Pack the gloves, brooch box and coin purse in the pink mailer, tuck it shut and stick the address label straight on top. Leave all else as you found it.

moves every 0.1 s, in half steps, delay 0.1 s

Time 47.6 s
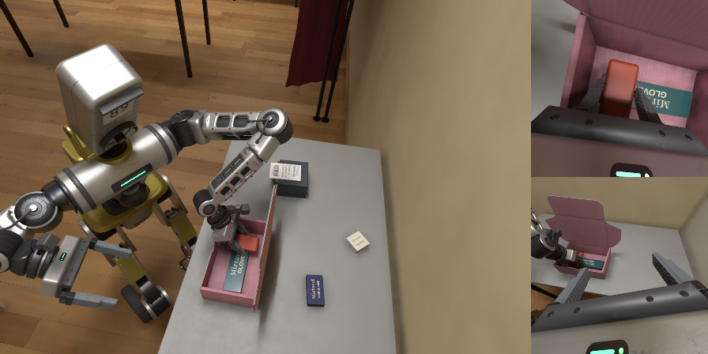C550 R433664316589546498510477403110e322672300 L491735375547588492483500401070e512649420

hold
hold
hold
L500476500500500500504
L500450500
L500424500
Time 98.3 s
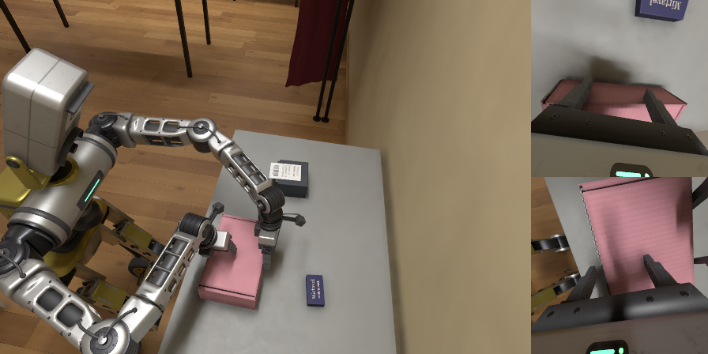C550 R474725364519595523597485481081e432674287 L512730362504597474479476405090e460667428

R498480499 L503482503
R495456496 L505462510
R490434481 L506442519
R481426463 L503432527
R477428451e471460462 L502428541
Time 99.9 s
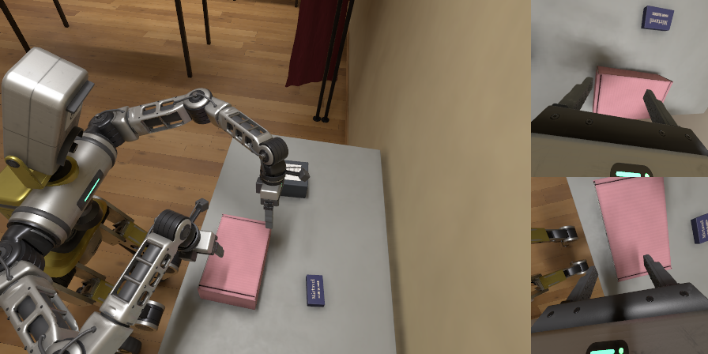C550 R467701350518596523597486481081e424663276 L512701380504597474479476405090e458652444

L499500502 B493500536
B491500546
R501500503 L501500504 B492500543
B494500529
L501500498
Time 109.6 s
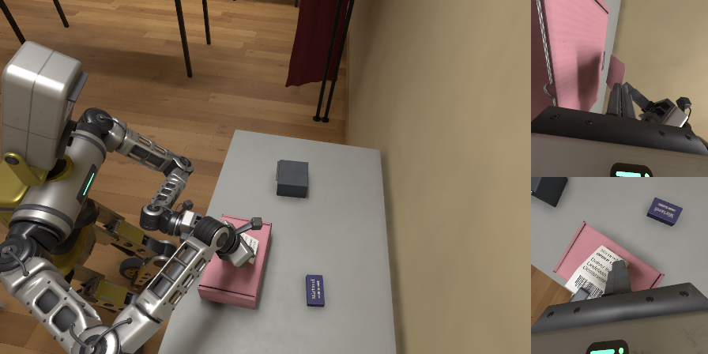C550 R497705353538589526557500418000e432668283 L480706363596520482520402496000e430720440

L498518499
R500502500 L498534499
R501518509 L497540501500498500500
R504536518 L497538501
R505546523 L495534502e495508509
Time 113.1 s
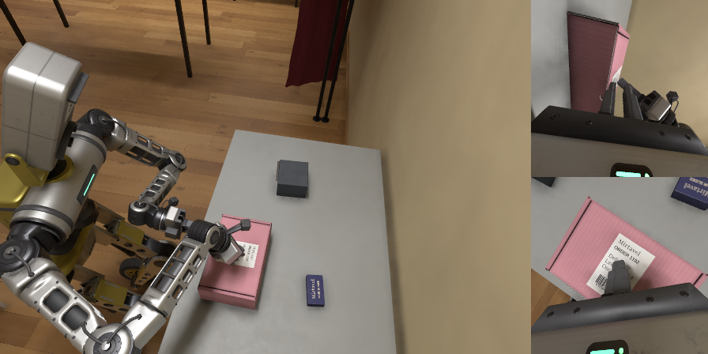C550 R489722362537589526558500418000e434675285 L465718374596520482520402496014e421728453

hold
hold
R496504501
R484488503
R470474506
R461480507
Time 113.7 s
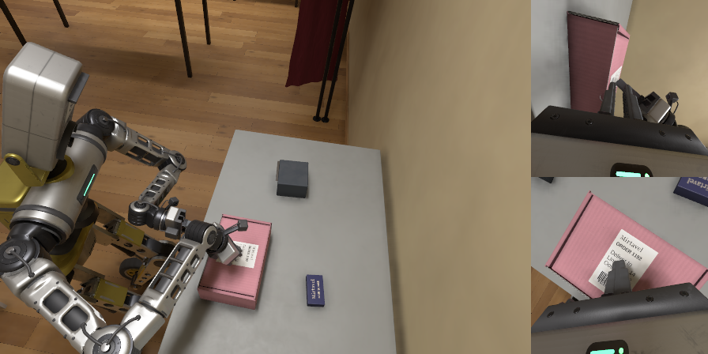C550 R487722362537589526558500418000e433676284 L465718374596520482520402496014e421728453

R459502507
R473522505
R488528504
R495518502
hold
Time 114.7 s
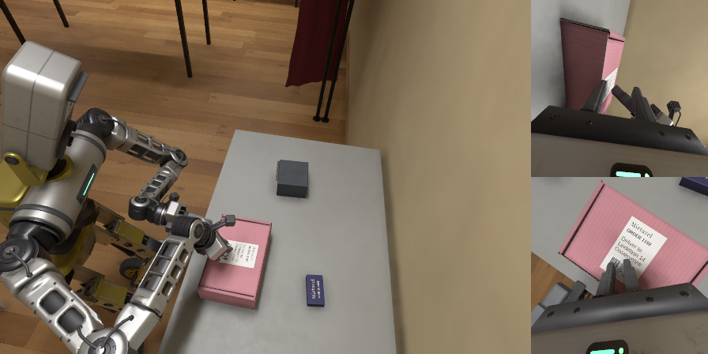C550 R480718364537589526558500418020e432674283 L466714378596520482520402496045e422726455

R500416500e502456505 L507446545
R500424500500500500520e501456504 L507450541500500500508
R500438500 L506462532
R500458500 L505474523
R500478500 L502486511
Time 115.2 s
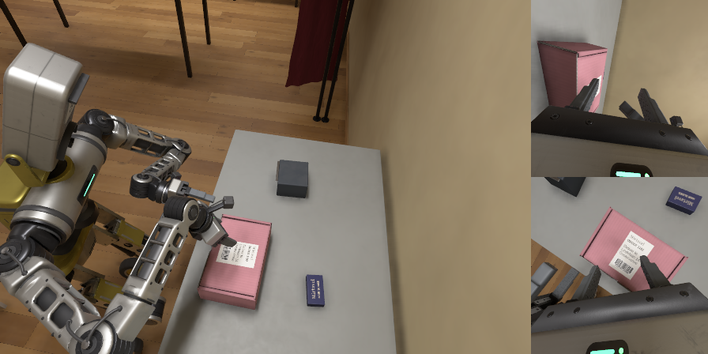C550 R480698364538589526558500418070e433664284 L468702388596521482520402496070e425721462

hold
hold
hold
hold
hold
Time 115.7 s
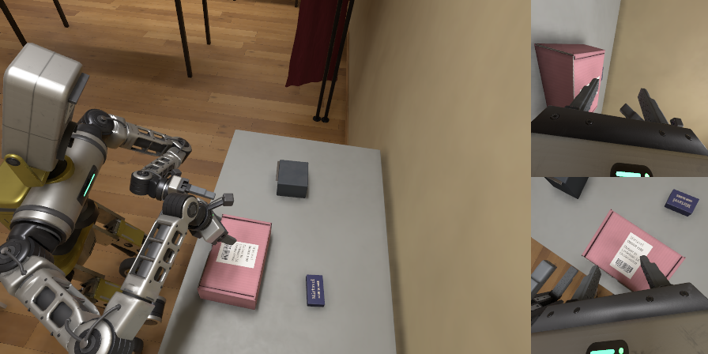C550 R480697364537589526558500418070e433663284 L468701389596520482520402496070e425720463

hold
hold
hold
hold
hold
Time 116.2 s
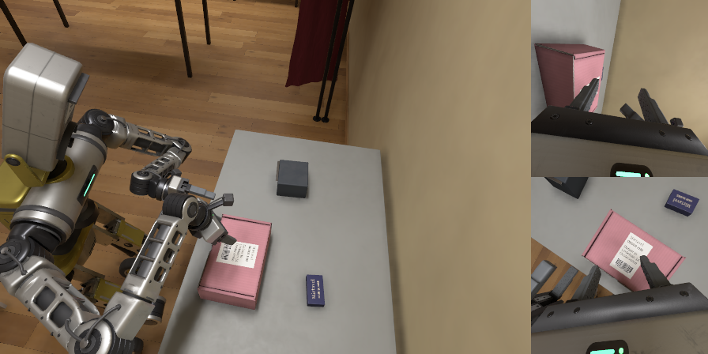C550 R480697364537589526558500418070e433663284 L468701389596520482520402496070e425720463

done
